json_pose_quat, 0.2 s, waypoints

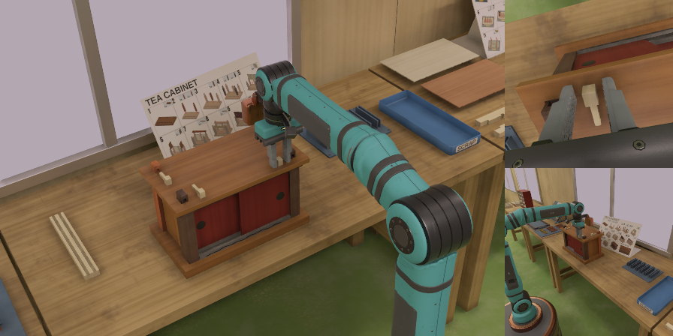R 610 43 1034, -1 0 -100, -15 99 0, 30. Base. Camera -668 596 2042, 75 -28 -59, -38 -92 -5
{"arm": {"position": [0.610, 0.043, 1.034], "rotation": [0.004, 0.077, -0.997, 0.001], "gripper": 0.030}, "base": [0.000, 0.000, 0.000]}

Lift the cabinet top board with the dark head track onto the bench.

{"arm": {"position": [0.610, 0.044, 1.047], "rotation": [-0.009, 0.082, -0.997, 0.000], "gripper": 0.050}}
